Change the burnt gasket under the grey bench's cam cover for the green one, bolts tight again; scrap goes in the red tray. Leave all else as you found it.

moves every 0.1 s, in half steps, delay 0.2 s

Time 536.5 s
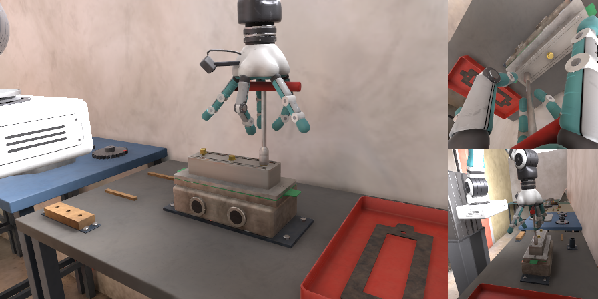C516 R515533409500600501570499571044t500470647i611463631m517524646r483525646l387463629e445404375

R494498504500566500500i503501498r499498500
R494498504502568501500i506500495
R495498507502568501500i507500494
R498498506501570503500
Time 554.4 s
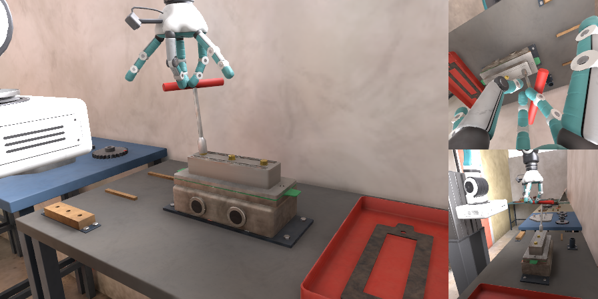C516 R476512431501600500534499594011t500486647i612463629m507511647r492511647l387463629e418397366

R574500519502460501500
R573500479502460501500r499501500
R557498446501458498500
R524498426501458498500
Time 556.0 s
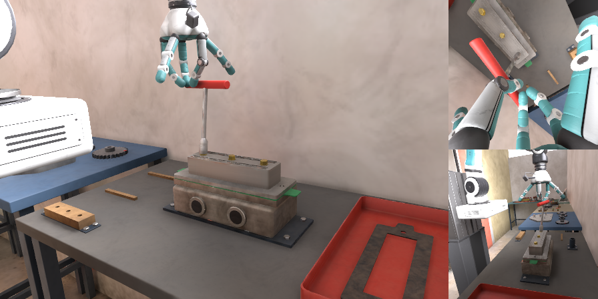C516 R478513442500600500419500558011t500486647i612463629m508511646r492511647l387463629e424399373

hold
R501498498
hold
R499498496t500498500m501502501r499501500
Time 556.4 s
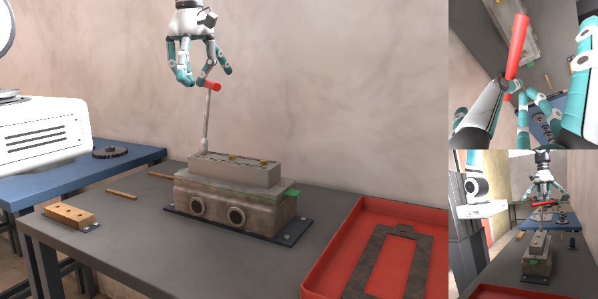C516 R481513443500600500409499542012t500486647i612463629m508511646r492511647l387463629e425399375

R487496489t500494500m503505501r497504500
R475492481t500489500m505507501r495507500
R476484479t500489500m506509500r493509500
R486478480500496500500t500490500m507509500r493510500
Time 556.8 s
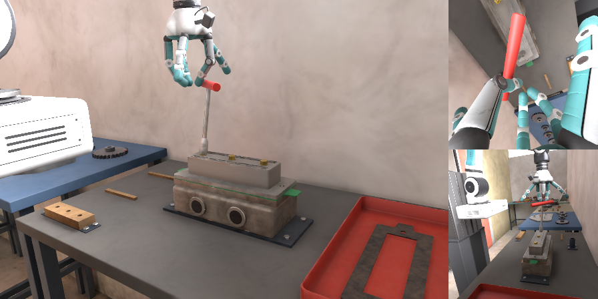C516 R479512442500600500409500542018t500483647i612463629m510514647r491513647l387463629e425399374

R512478483500474500500t500493500m505507500
R535482485500448500500t500496500
R550492483498428499500
R554500485498422499500r499501500
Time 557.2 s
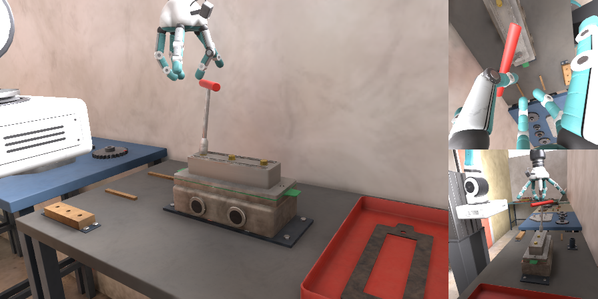C516 R480508438500600501403500523042t500470647i612463629m517523647r483523647l387463629e421398369

R543518487500438500500
R524534491500460500500
R499530491500480500500
R480516491
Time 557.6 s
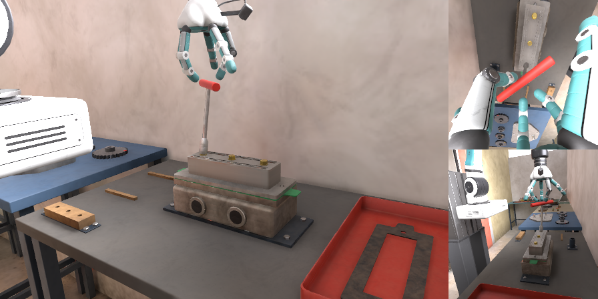C516 R489510436500600500402500480044t500470647i612463629m517524647r483524647l387463629e425399372

R474504491
R474502491
R475504491
R479508493
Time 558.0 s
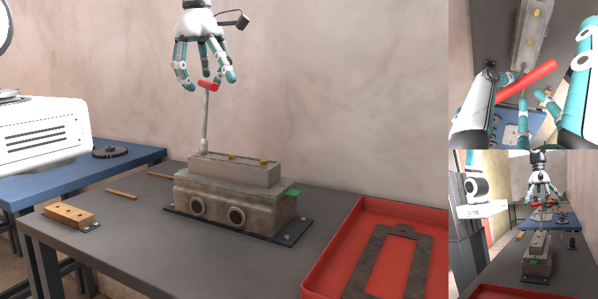C516 R485514435500600500403500475044t500470647i612464629m517524647r482524647l387463629e425399372

R493518495
R506534500
R518546504
R523550506
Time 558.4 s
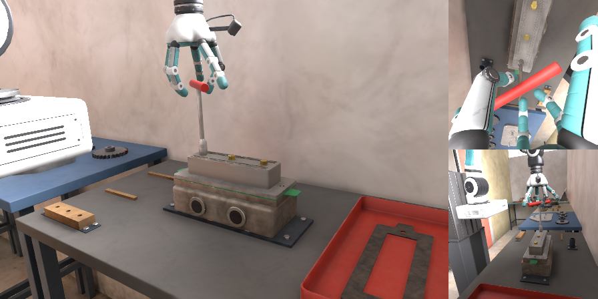C516 R482517434500600500403500475044t500470647i612464629m517524647r482524647l387463629e424398371

R523546508
R517540506
R512534502501506498500
R509526499501518498500
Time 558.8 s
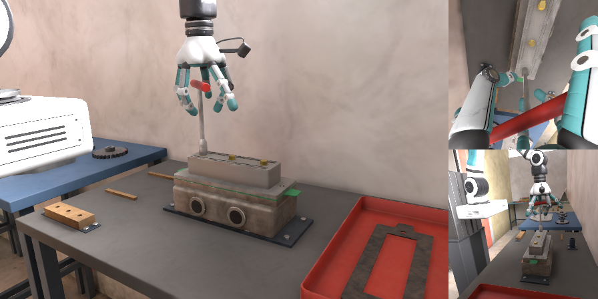C516 R486528436499600500403499475044t500470647i612464629m517524647r482524647l387463629e431401378

R506512494501548498500
R504502489502580501500
R501498485502594501500
R499498485500598500500
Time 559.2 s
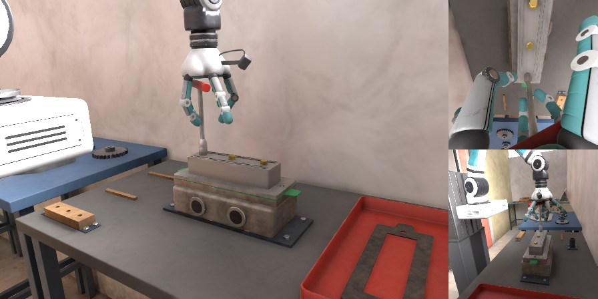C516 R488533435500600500401500510044t500470647i612464629m517524647r482524647l387463629e435402381

R496498486500600500500
R494498485500600500500
R492498487500600500500
R489500490500602500500
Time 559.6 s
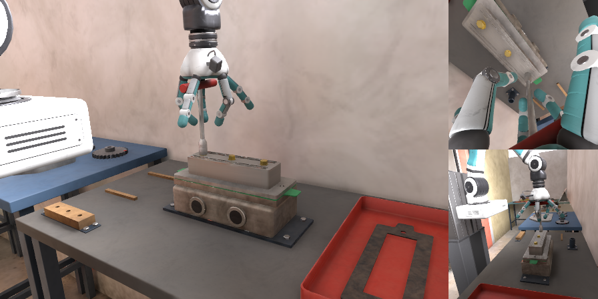C516 R488533433500600500428500569044t500470647i612464629m517524647r482524647l387463629e434402380

R488500492500602500500
R487498494500600500500
R489498496499600502500
R488498498501598503500
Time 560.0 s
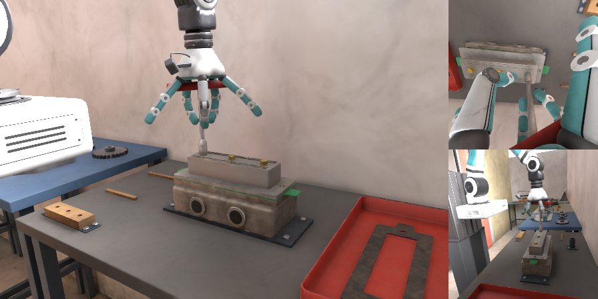C516 R486533431501600500497500600044t500470647i612464629m517524647r482524647l387463629e432401379

R487498500500592500500
R489498501500580500500
R496498501500548500500r500499500
R499498497i501500500
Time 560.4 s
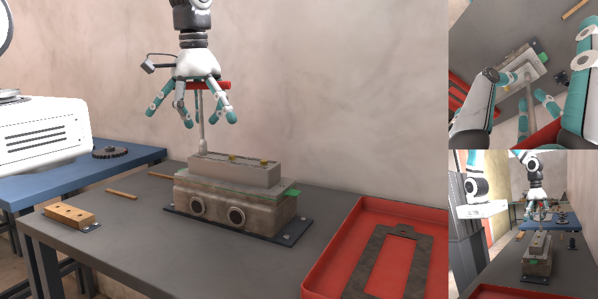C516 R483533431500600500563500578044t500470647i612463629m517524647r482525647l387463629e431401378

hold
hold
R501500498i502501498
Ri502501499r500498500
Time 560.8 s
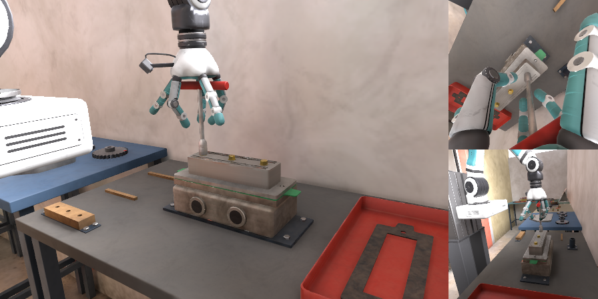C516 R482533431500600500572500569044t500470647i613462629m517524647r483525647l387463629e431401378

R501500498502516501500i501501499
R498500499500540500500i501501499
R495498502500556500500
R492498504500564500500
R494498504500566500500i501501500r499498500
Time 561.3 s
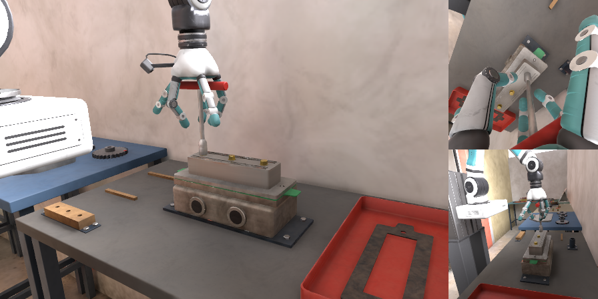C516 R482533432500600500584500555044t500470647i612463629m517524647r483525647l387463629e431401378

R496498505502566501500
R496498505502568501500
R498498506500570500500i501502500
R500500506500570500500i502502499r498497499
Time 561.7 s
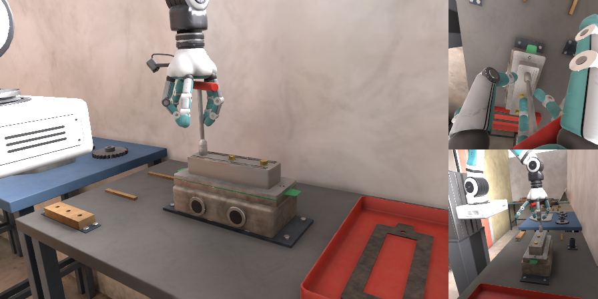C516 R481533433500600500598500518044t500470647i613462629m517524647r483525647l387463629e431401378

R500500506500570500500i503503498
R501500504500570500500
R502500505500568500500
R501498504500556500500i501504500
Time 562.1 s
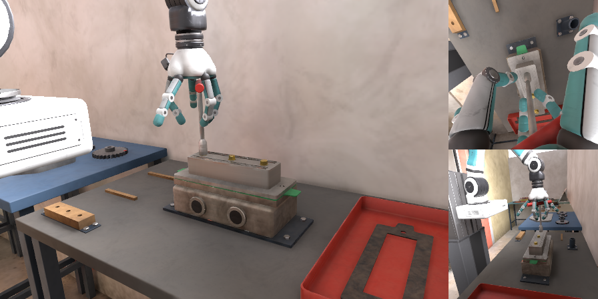C516 R481533435500600500596500472044t500470647i613462628m517524647r483525647l387463629e431401379

Ri500505501r498496500
R502498501502518501500
hold
Ri502504499r499495499
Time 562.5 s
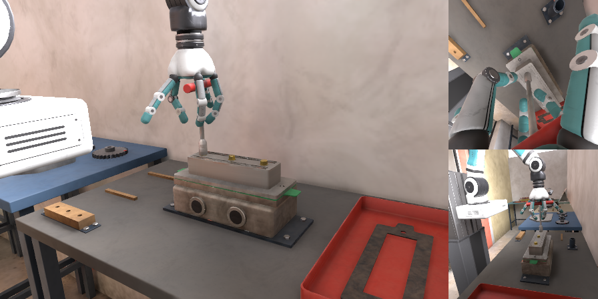C516 R481533436500600500583500445044t500470647i612462629m517524647r483526646l387463629e431401380

R502498501501524498500
R503498503501544498500i504504498r499494499
R504498506502560501500
R504498506502570501500i504504497
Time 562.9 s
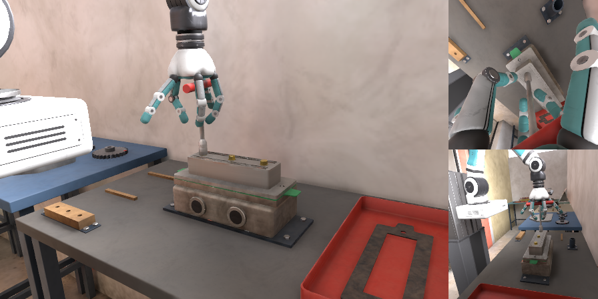C516 R481533436500600500581500441044t500470647i610464631m517524647r483525646l387463629e431401380

R507500505500572500500i503504498r498494500
R508500503500572500500
R508498503501572498500i503504498
R509498503501572498500
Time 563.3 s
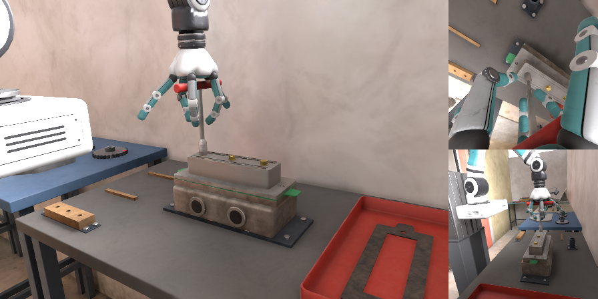C516 R482533437500600500554500416044t500470647i611463630m517524647r483525647l387463629e432402381

R508498503502560501500
Ri505504497r498493499
R504498499501526498500
R504498499501522498500i506505497
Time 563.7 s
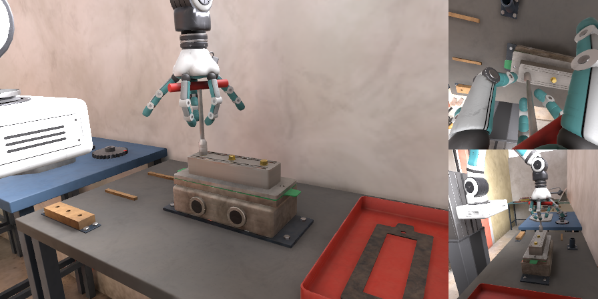C516 R483533438500600500520500402044t500470647i610463631m517524647r483525647l387463629e433402382

R503498499r497493498
R503498499500528500500r497492498
R504500499500540500500i505505497
R504500499500540500500i505505497
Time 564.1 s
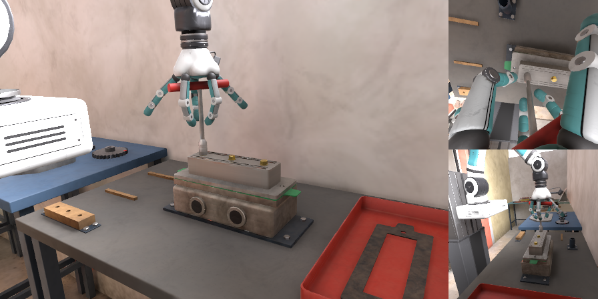C516 R483533438500600500518500402044t500470647i614462628m517524647r483525647l387463629e433402382

R503500499500532500500
Ri504506498
hold
Ri504507498r497491499
R503500499500518500500
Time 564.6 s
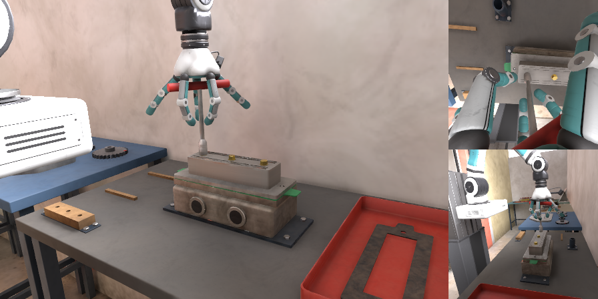C516 R483533438500600500510500401044t500470647i614462627m517524647r482525646l387463629e433402382

R499500497500498500500
R498496495500482500500i502506499r498492499
R498494495500472500500i500504500
R500486494500470500500i498504502r499497500
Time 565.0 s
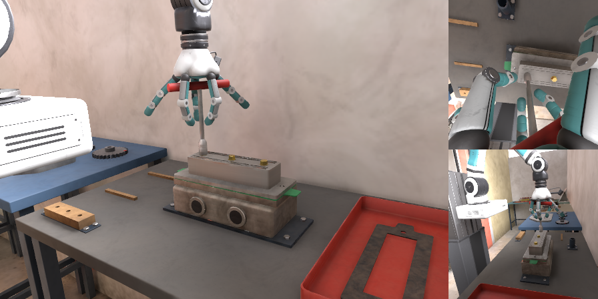C516 R483533438500600500522500403042t500470647i617468626m517524647r479518646l387463629e433402381

R504476489500472500500i497496502r502505501
R508472484500480500500i497494502r503507501
R511476481500490500500r503507501
R508484484i498497501
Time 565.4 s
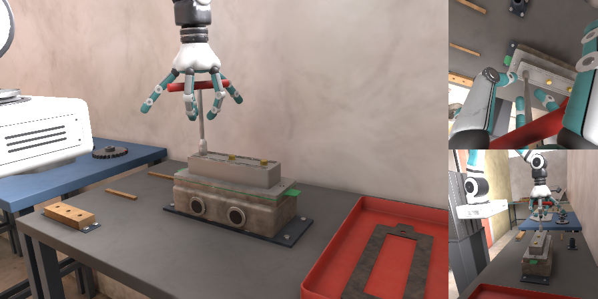C516 R483529437500600500542500409042t500470647i615468628m517524647r480519646l387463629e431401380

R503492491r500502500
hold
hold
Rt500502500m498498500r501499500
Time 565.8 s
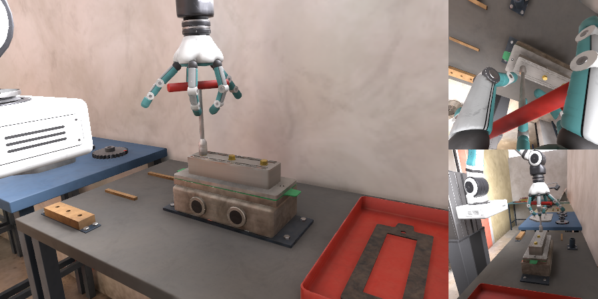C516 R485527434500600500544500410044t500470647i612463629m517524647r482524647l387463629e430400377

Rt500505500m497495500r503496500
Rt500505500m497495500
Rt500505500m497495500r503496500
Rt500505500m496495500r503496500
Rt500505500m496495500r503496500
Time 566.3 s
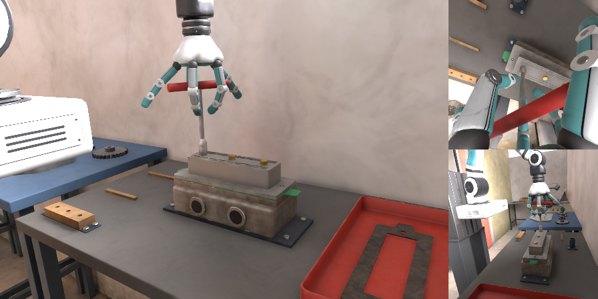C516 R485527434500600500544500410035t500474647i612463629m515520647r485521647l387463629e430400377

Rt500505500m496495499r503496500
Rt500505500m496495499r503496500
Rt500505500m496495500r503496500
Rt500505500m497496500r503496500
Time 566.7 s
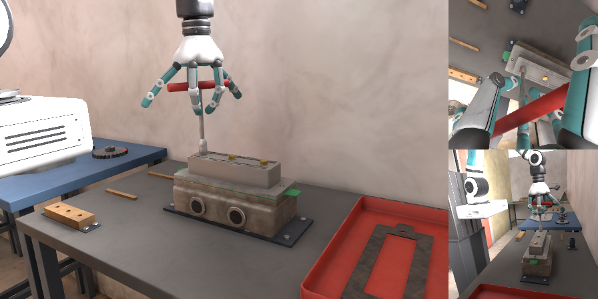C516 R485527434500600500544500410023t500480647i612463629m510514647r488517647l387463629e430400377

Rt500505500m497496500r503496500
Rt500505500m496495500r504495500
Rt500505500m497495500r504495500
Rt500501499m497496500r504495499
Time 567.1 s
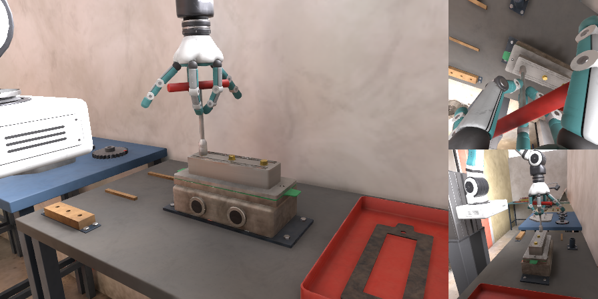C516 R485527434500600500544500410011t500487647i612463629m507510647r491512647l387463629e430400377

Rt500500499m500499498r504494499
Rt500507497m496494496r503496497l500500501
Rt500516492i495502504m491489492r507491493l502501502
Rt500519489i494502505m490488491r508490491l506502505
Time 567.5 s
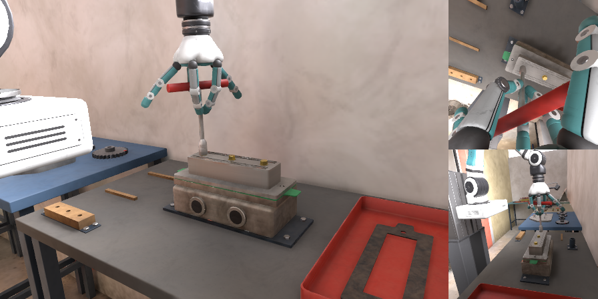C516 R485526434500600500544500410006t500486647i612463629m506507648r493508648l387463629e430400377

Ri494502505m491487491r508489491l506502505
Rt500516490i494502505l506502505
Ri494502505l506502505
Ri494502504l506502505
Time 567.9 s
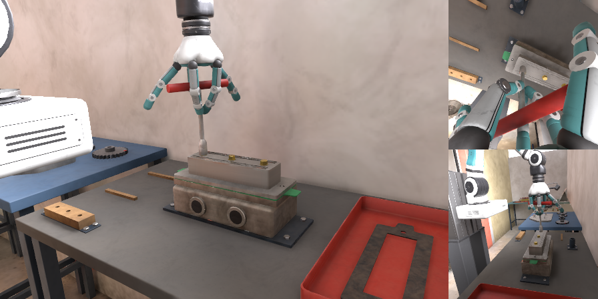C516 R485527434500600500544500410004t500490647i607465634m505507647r494509647l392465633e430400377

Ri494502504r508488491l506502504
Rt500516490i494502504r509488491l506502504
Ri493502504m491487490l507502504
Rt500517489i493502504r509487491l507502504
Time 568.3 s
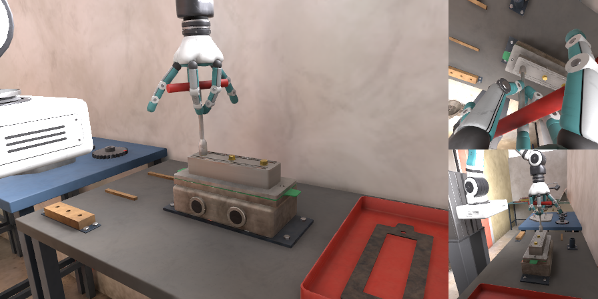C516 R485527434500600500544500410004t500490647i600468639m505507647r493509647l399467639e430400377

Ri493502504l507502504
Ri495502503m491486490l506502503
Rr509487490l505502502
Rt500518488
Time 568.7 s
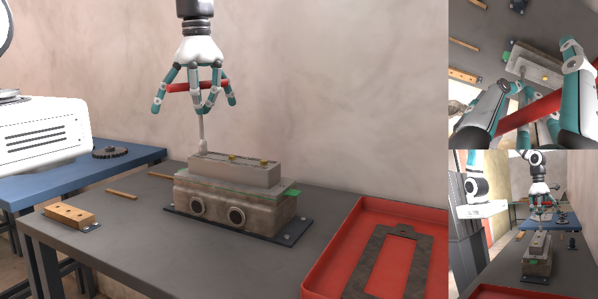C516 R485527434500600500544500410004t500490647i592470644m505507647r493509647l407470643e430400377

Rm490486489r510486489
Ri499500500m490485489
Rt500519488
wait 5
R499496497
hold
hold
hold
R499488496
R501478496
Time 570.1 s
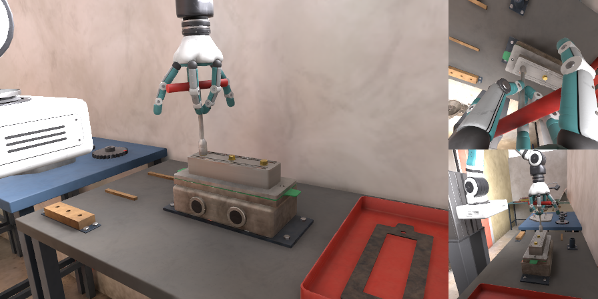C516 R484527434500600500544500410004t500490647i589471645m505507647r494509647l411471645e430400377

R501466498500498500500
R499460504500490500500
R500470519500462500500t500521486m489484488r511484488
R501486534500434500500t500522485m489483487r511484487
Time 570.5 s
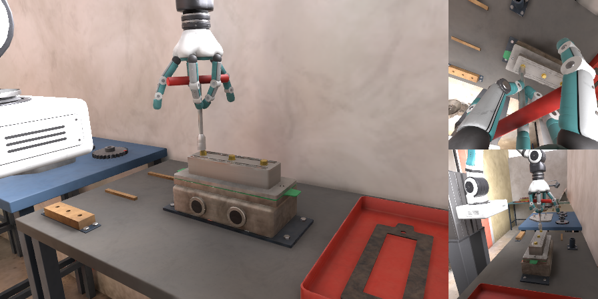C516 R485521434500600500545500411004t500490647i589471645m505507647r494509647l411471645e427399374

R504494544500422500500
R503496546502418501500
R501498545502418501500
R502498543500418500500
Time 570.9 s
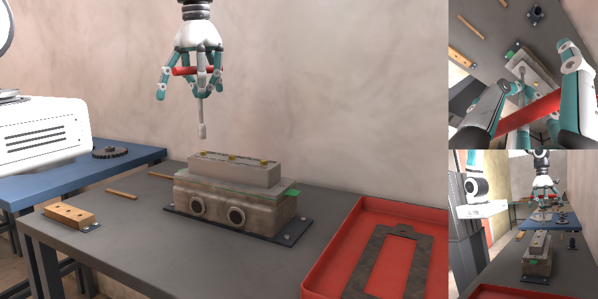C516 R485518441500600500577500437003t500490647i589471645m505507647r494508647l411471645e429400377

R501500545501418498500
R501504547503418497500
R501514551506418496500
R502526556509420493500
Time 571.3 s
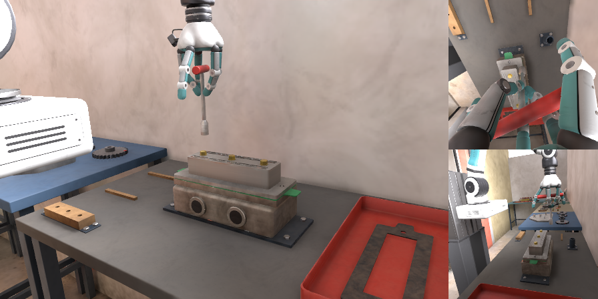C516 R485519452501600500600499495003t500490647i589471645m505507647r494508647l411471645e432402384

R503542565513422486500
R502554568515426480500
R501560564514436477500
R501564551513448481500
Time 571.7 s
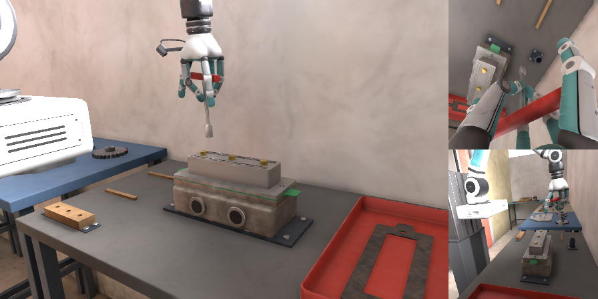C516 R486525465505600508584492553003t500490647i589471645m505507647r494508647l411471645e435405391

R500564530508468488500
R501554509505488493500
R501530498
hold
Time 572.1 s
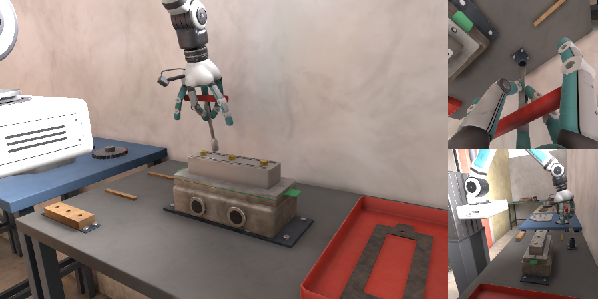C516 R486540478513597519556477580003t500490647i589471645m505506647r494508647l411471645e438411401

R499498496502500501500
hold
hold
R500504500
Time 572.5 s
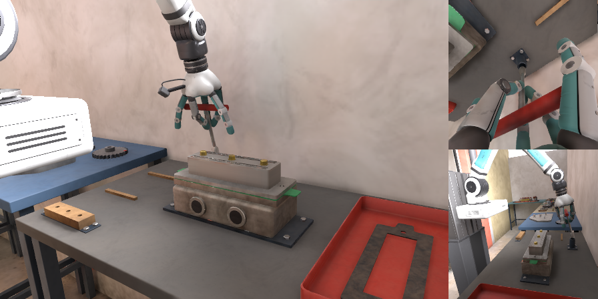C516 R486544478514597520554475580003t500490647i589471645m505506647r494508647l411471645e439412402

R497508501
R496508499
R498506495
R496504492
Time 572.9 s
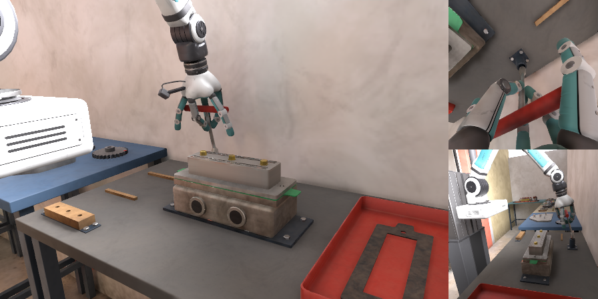C516 R486545478514597521554475580003t500490647i589471645m505506647r494508647l411471645e440413403

R496500492497500501500
R505498504489500507500
R514498515481500512500m490483488r510483488
R518502521478500516500
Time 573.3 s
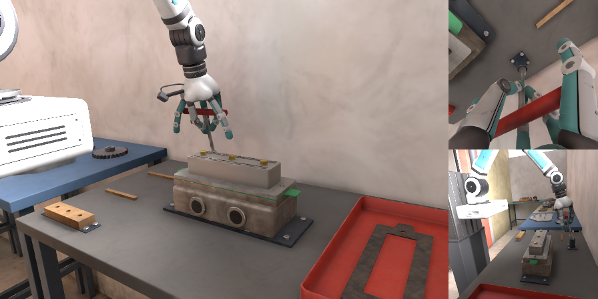C516 R485547477513597520555476580003t500490647i589471645m505506647r494508647l411471645e440413404

R516504520480500514500
R509502511489500509500
hold
hold
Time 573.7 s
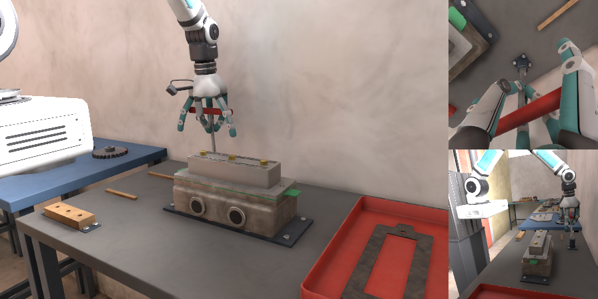C516 R488548482503600505556494583003t500490647i589471645m505506647r493508647l411471645e445420411

R503514497500500500500
R506534500497500501500
R508542501495500502500
R506538500497500503500
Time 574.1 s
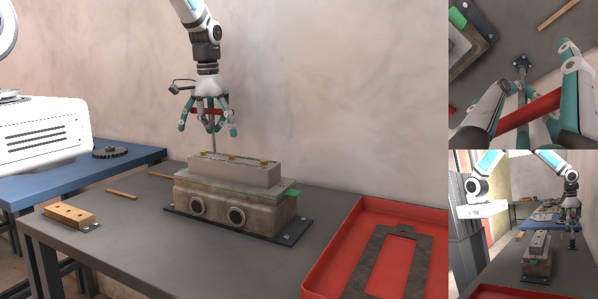C516 R488549482502600503556497583003t500490647i589471645m505506647r493508647l411471645e446422413

R503530499
R501516498500500500500
R501506496
hold
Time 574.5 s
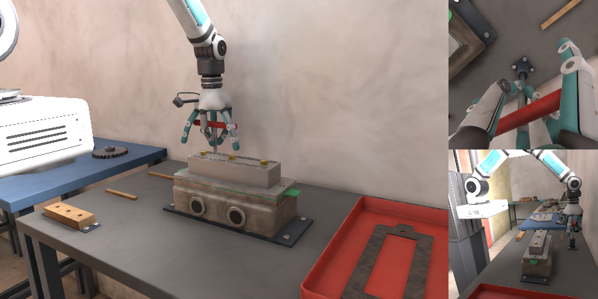C516 R490558483500600500556500583003t500490647i589471645m505506647r493508647l411471645e449428417

hold
hold
R499494497t500512493m495491494r506491494
R499488497t500499500m500499500r500499500
R501484498m500501500r500501500
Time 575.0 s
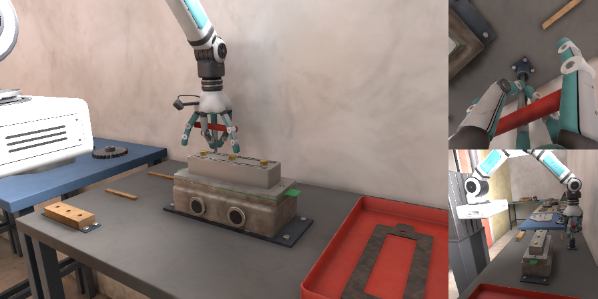C516 R490559483500600500556500583004t500489647i589471645m505506647r493508647l411471645e449428418

R501484498m500501500r500501500
R501484496t500501499m500501499r500501499
R499478496t500499499i502500499m501501499r499500499l498499499
R501456498t500495500i504499498m503504500r497503499l496499498
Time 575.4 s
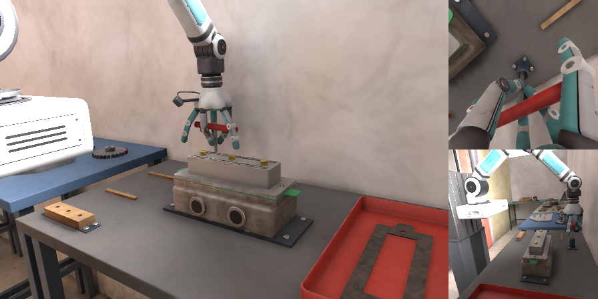C516 R490557483500600500556500583007t500488647i589471645m505507648r492510648l411471645e449427417

R501434498t500491499i512496493m506508500r496506499l486495493
R498420495t500490500i513496492m507510500r495508500l486495492
R494418487t500490500i513496492m508511499r494509500l485495490
R483424471t500490500i510497493m508511499r494509500l489496491
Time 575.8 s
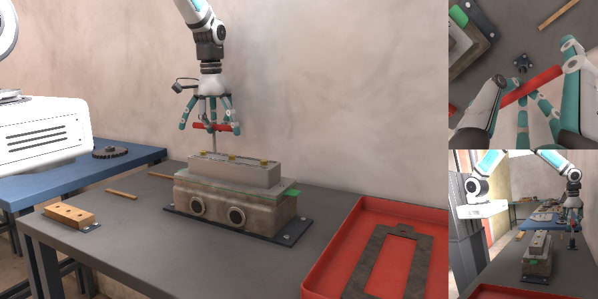C516 R489546483500600500556500583019t500480647i596469641m509513647r489514646l402468641e447423414

R470434452t500489500i508497494m507510500r493510500l491497493
R460442439t500489500i507497494m507510500r493510500
R457448434t500489500i506498495m507509500r493510500
R456450432t500489500m507509500r493510500l499500499
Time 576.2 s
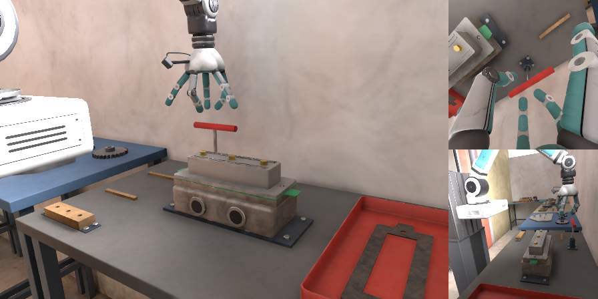C516 R485530475500600500556499583046t500468647i608465633m518525646r482524646l389464631e441413404

R458452432t500489500m507510500r493510500
R460454438t500492500
R465460448t500496500
R480476468
